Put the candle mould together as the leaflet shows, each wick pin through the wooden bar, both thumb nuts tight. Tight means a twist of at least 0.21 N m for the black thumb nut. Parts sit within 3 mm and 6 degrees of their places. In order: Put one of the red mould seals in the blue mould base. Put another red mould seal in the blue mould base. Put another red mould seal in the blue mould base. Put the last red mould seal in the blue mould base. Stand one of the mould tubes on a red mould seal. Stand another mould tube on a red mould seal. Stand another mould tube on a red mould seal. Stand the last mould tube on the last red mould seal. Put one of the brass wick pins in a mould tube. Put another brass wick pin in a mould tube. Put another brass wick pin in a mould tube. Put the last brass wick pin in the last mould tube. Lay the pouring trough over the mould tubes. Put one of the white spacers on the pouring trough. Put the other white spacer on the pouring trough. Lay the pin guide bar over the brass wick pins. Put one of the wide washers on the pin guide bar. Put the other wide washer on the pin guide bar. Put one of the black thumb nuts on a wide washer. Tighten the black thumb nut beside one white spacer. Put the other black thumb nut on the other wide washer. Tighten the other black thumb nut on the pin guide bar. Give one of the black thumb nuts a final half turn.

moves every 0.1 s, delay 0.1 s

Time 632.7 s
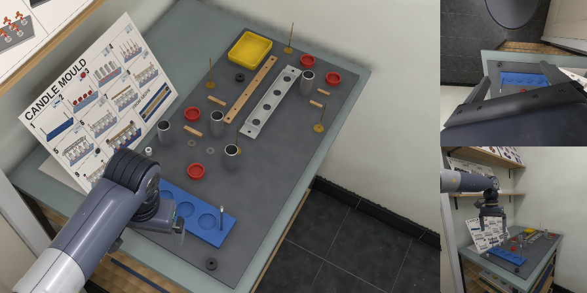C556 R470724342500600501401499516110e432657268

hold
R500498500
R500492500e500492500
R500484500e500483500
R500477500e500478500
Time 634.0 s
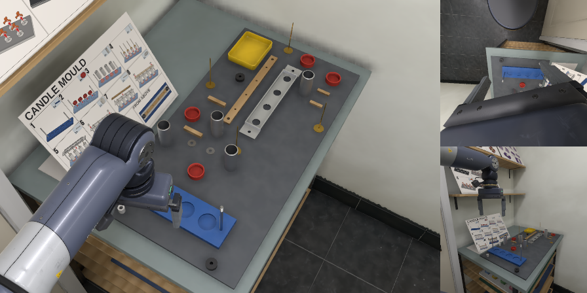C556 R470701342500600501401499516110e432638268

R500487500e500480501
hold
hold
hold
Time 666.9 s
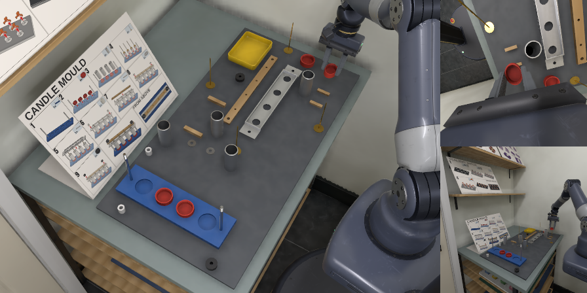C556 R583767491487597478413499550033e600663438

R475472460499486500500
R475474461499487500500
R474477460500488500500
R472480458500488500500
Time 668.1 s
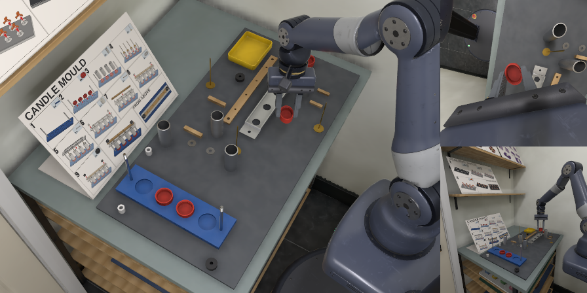C556 R545754438500597475400500500033e584641404

R467515461500492501500
R468515461500492501500
R467515461500493501500
R467516461499493501500
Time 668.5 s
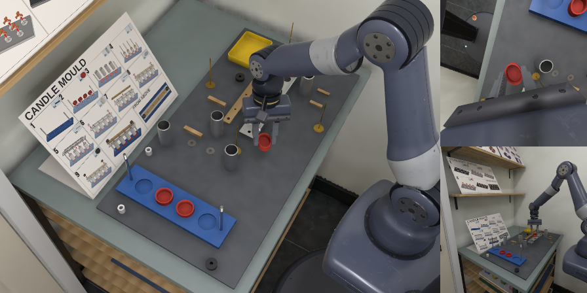C556 R531761421503597475401500489033e575643399

R468515461499492500500
R468515461500492500500
R467515461500493501500
R467515461500493501500
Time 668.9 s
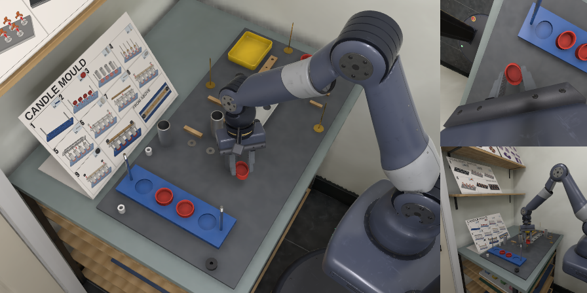C556 R517767404506597475403500477033e563647394

R468514462500493501500
R468515462499493501500
R472518466499493501500
R476521471500494500500
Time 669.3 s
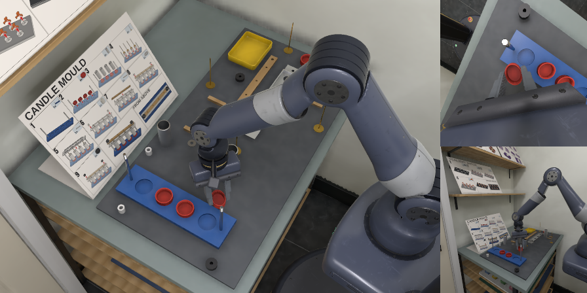C556 R503774388508597475406500467033e552653387

R486520483
R495517493499499501500
R500510499
hold
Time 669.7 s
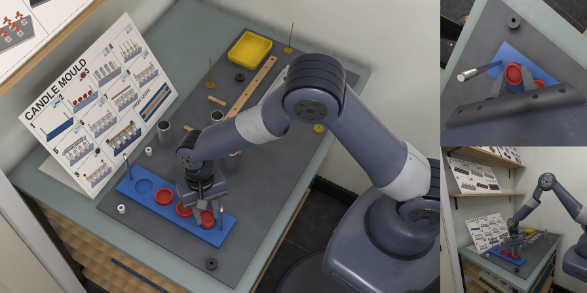C556 R497782381509596475407499463033e543660384

hold
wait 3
R502499501
R502499502
hold
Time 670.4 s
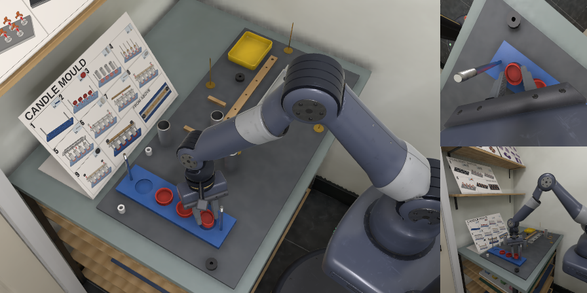C556 R498783381509596475407499463033e543660384

hold
hold
R502505500
R502511501
R501511501
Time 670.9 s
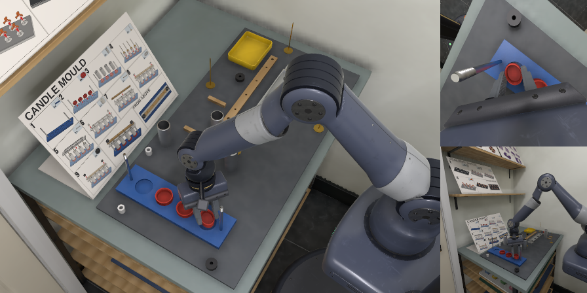C556 R498784382509596475407499463033e543661384

R500507501
R501506500
R502506500
R502505500
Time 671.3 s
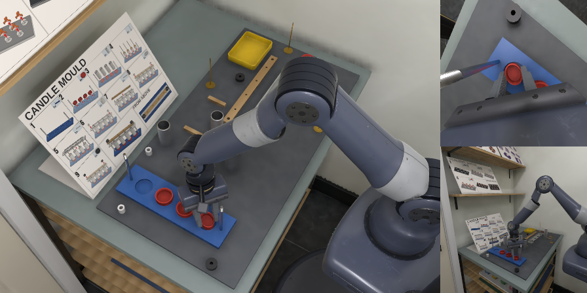C556 R498787382509596475407499463033e541663385

hold
hold
R501500500
hold
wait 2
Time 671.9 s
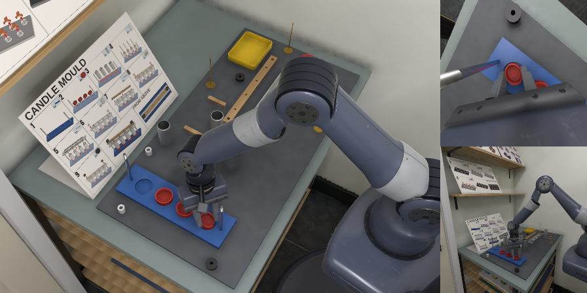C556 R498787382509596475407499463033e541663385

R501499500
hold
hold
hold
R501499500500500500522
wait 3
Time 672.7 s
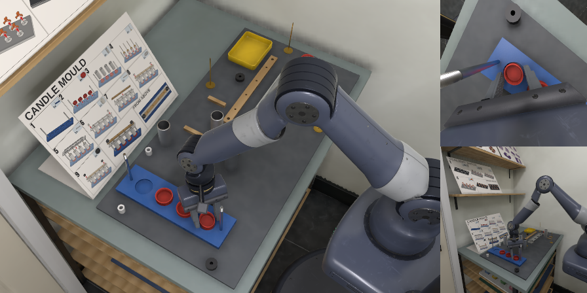C556 R497787382509597475407499463049e541663385

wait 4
R502498500
R502494500
R502483500
R502473502500500500505
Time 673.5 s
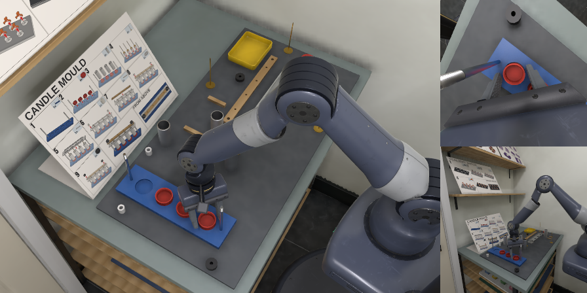C556 R498786382509596475407499463055e541663385

R504468510500503500500
R507471520500507499500
R512478534499512499500
R516487544498516500500
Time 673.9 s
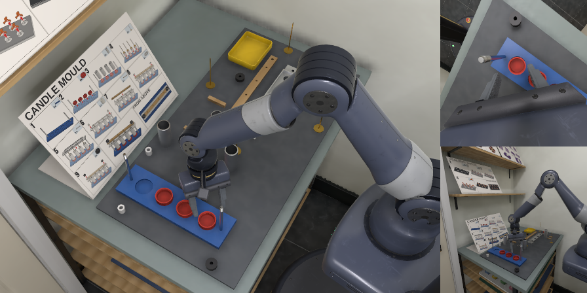C556 R499775386508596475405500467060e548656386

R517491549497518500500
R517492550498518500500
R517492550498519500500
R518492549498518499500
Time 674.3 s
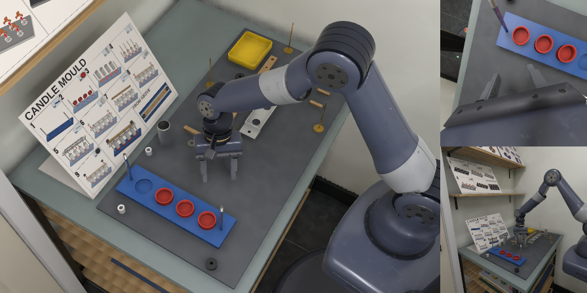C556 R505770406501595470400499493060e555653397

R517492550498518500500
R517492550498518500500
R517492549498518500500
R517493549498518500500
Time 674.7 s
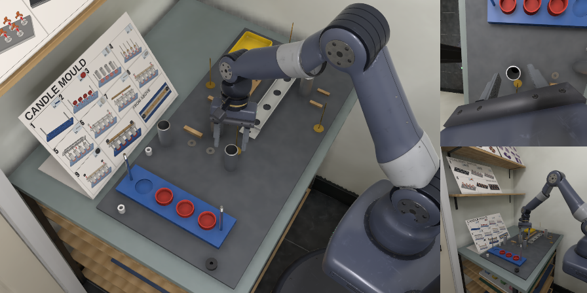C556 R512767428493594467402500520060e563653408

R517493549499518501500
R518493548499518501500
R519495547498518501500
R521498546498519501500
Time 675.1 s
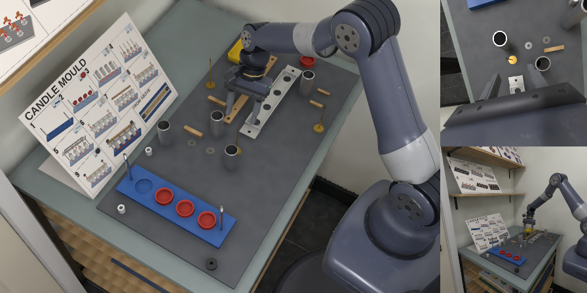C556 R519764449483593468411500546060e569655418

R522500543499519501500
R524501542499518502500
R525503540499518502500
R527505538499518502500
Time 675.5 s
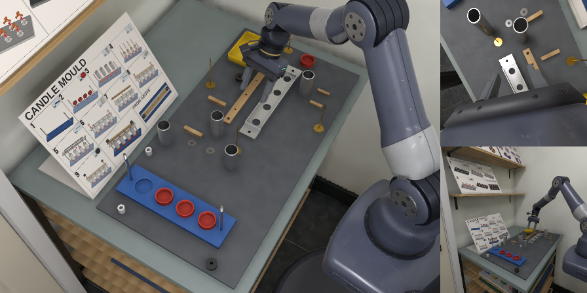C556 R528763468473592471427500569060e576659427

R529507537499518502500
R530508535499518502500
R530509535500518501500
R530509535500518501500
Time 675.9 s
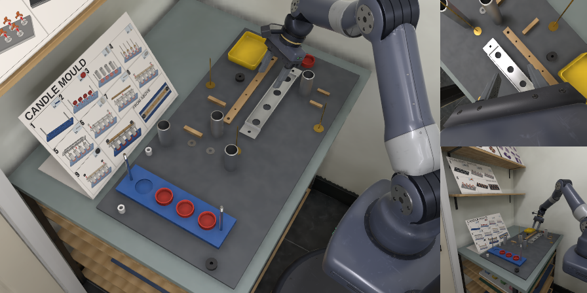C556 R540766485463590478449500586060e585663435

R531509535500519502500
R531510535499519502500
R531509535500518502500
R530509536500518502500
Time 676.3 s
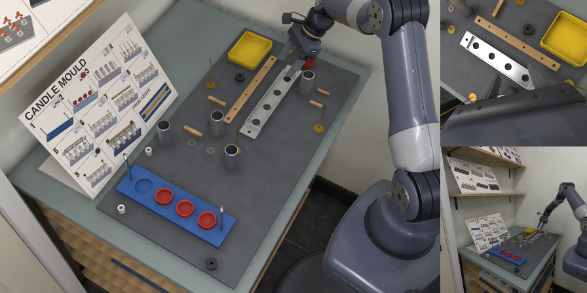C556 R553771501456589488475500597060e593669442

R531509536500518503500
R531510535501518502500
R528513532501517502500
R524516528501515502500
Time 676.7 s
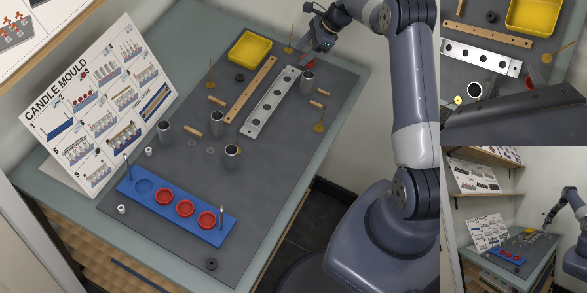C556 R566775517452587500501500600060e601676448

R515518517501509501500
R506516506501504500500
R501510500
hold
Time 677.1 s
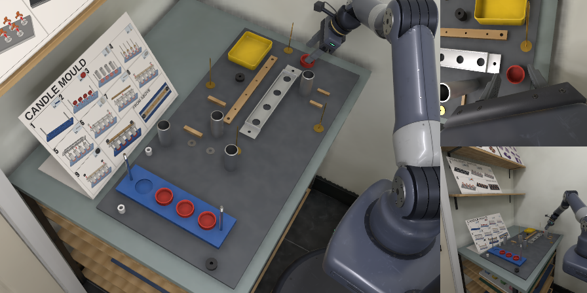C556 R573783525451587508516500599060e605683452

hold
hold
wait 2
R499499498
hold
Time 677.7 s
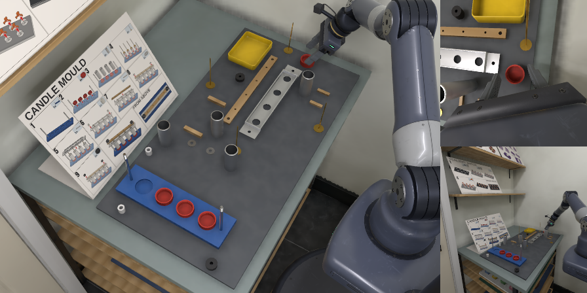C556 R573784525451587509516500599060e605684452

hold
hold
R499505499
R499511499
R499513499
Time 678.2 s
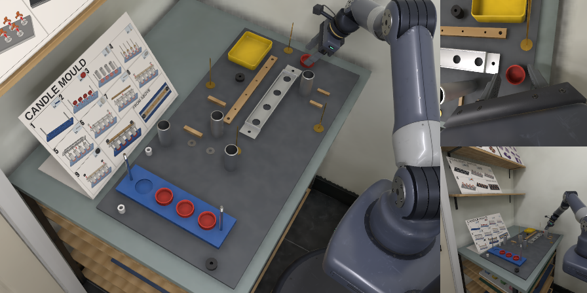C556 R573785525451587509516500599060e605684452

R500511499
R500506499
hold
hold
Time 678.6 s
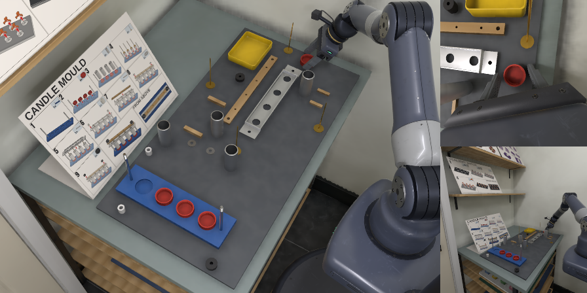C556 R573789525451587508516500599060e604687453

R500499499500500500470
hold
hold
hold
hold
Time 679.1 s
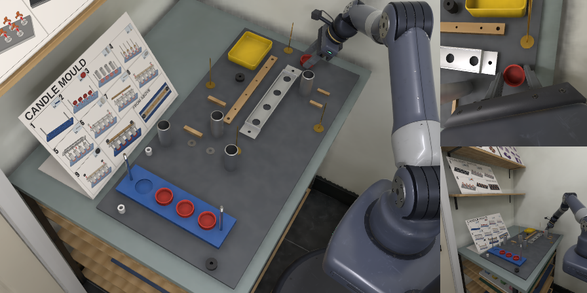C556 R573789525451587508516500599043e604687453

hold
hold
R501499499500500500492
hold
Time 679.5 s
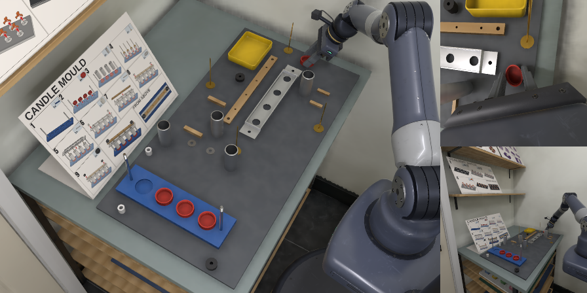C556 R573789525451587508516500599035e604687453

R500499499500500500504
hold
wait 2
R500495500
R500489499
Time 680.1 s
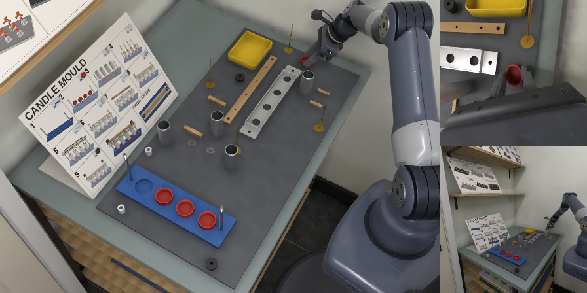C556 R573789525451587508516500599033e604687453

R497481496
R492475490500498500500
R481475480500496500500
R471478471500495500500
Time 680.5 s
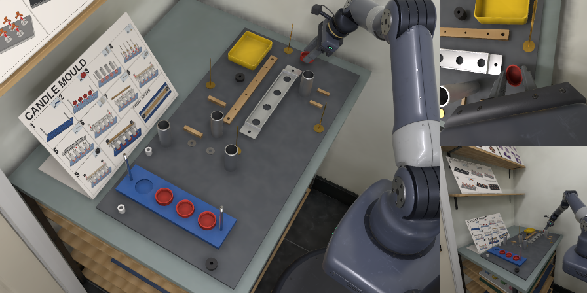C556 R571782523451587508515500599033e604681451

R466481466500495500500
R464481465500494500500
R464480464500494500500
R464480464499494500500
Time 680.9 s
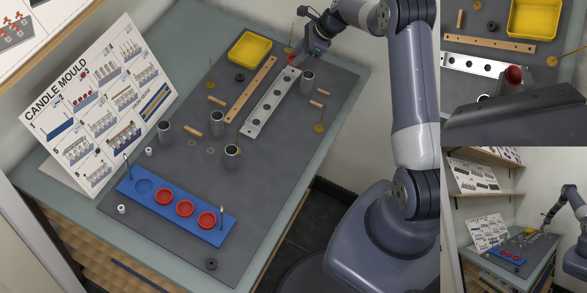C556 R557774510450587504508499600033e597670443

R464481464499494501500
R465482465500494501500
R465481464500494500500
R464482464500494500500
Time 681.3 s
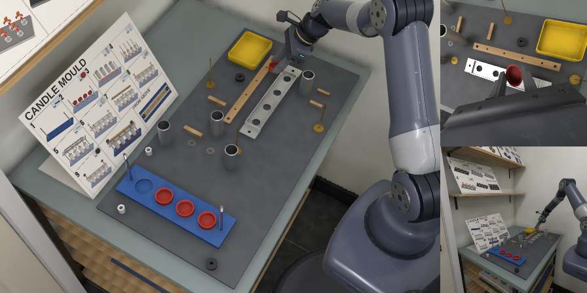C556 R542766494450587500499499600033e589660434

R463484463500494500500
R464487464499494500500
R464489464499494501500
R463492463500494501500
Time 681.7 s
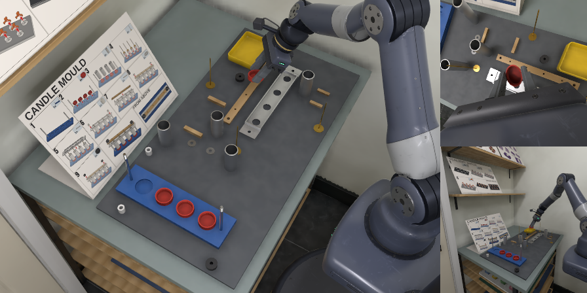C556 R526759479451587495490500600033e582654424

R462496462500494500500
R463499462500494500500
R463502463500494501500
R463504463500494501500
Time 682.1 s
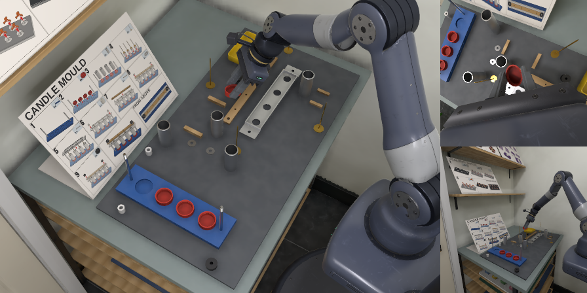C556 R510757463451587491481500598033e575651416

R463508462500494500500
R464511463500494500500
R464514464499494501500
R465516465500494501500
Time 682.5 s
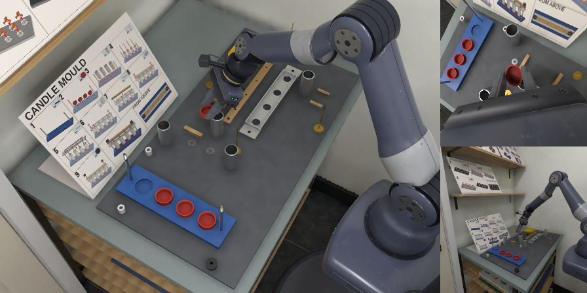C556 R494761447452587487472500596033e566653411

R466517465500494500500
R466517465500494500500
R466517465500494501500
R466517465500494501500
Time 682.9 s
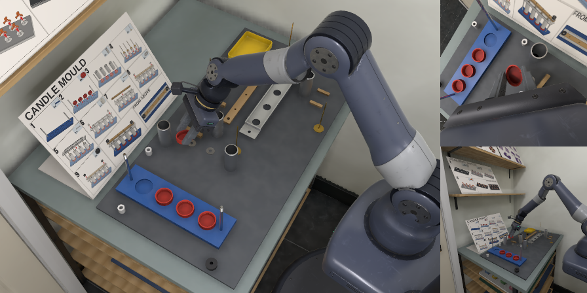C556 R478769432454587482464500593033e554659407

R466517465500495501500
R467517465500495500500
R469516467500494500500
R472514471500495501500
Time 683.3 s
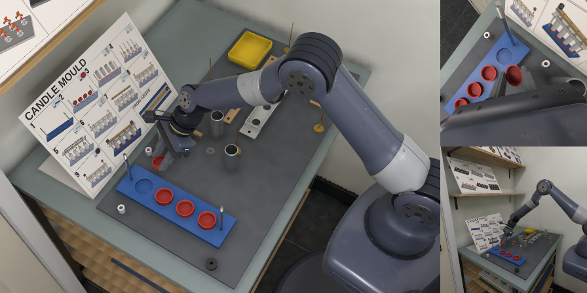C556 R463777416455587478456500590033e543667402

R480510479499497501500
R488505487500498501500
R495501494
hold
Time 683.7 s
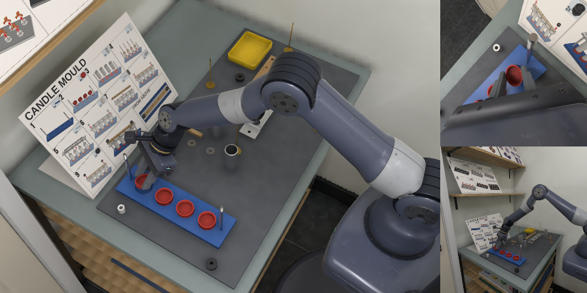C556 R453782407456587476451500587033e537674398

hold
hold
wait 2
R503499501
hold
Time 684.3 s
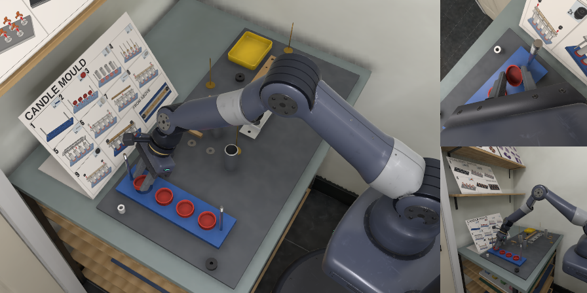C556 R453782406456587476451499587033e536674397

R502499501
hold
hold
R501505500
R502510501
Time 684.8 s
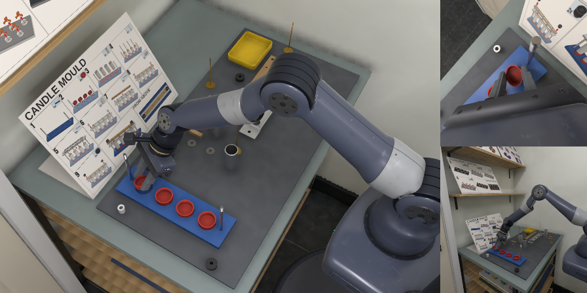C556 R453782407456587476451499587033e536674398

R502510501
R501507500
R501506500500500500500
R501506500
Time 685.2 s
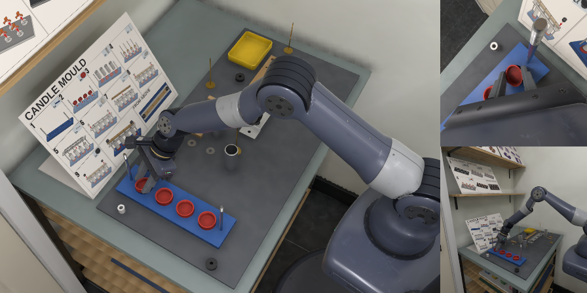C556 R453786407456587476451499587033e535677398

hold
hold
R501499500500500500500
hold
hold
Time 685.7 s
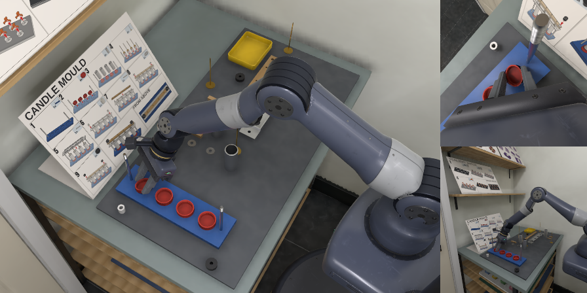C556 R453787407456586476451500587034e535678399

hold
R501499500500500500522
hold
hold
R501499500
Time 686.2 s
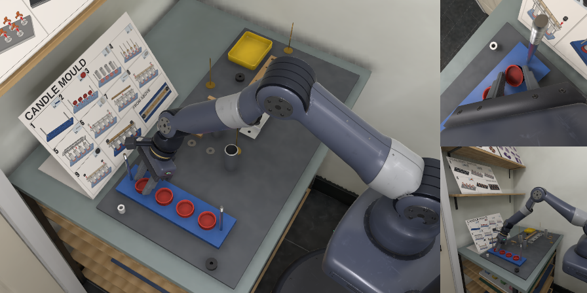C556 R453787407456587476451500587044e535678399

hold
hold
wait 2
R502496500
R502493501
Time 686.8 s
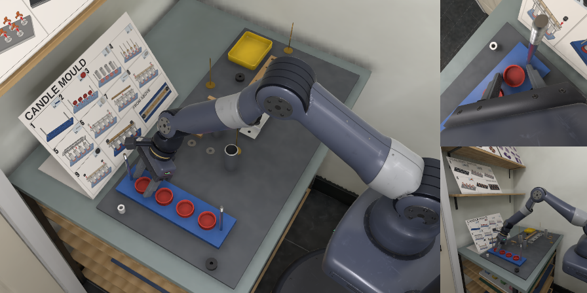C556 R453787407456587476451500587055e535678399

R502484502501500499500
R503476506501499498497
R507472517503498494500
R512473530506498490500
